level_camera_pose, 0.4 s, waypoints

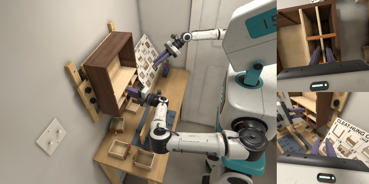R 39 731 1002, -81 53 -26, -31 0 95, 24. L -168 743 773, -85 0 53, 0 100 0, 24. Base. Camera 1040, -8 70 71, 99 11 0
R510683500419553474469500595024 L458686443415500553500600500024 B500500500

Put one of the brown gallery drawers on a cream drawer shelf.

L459686443415500553500600500024
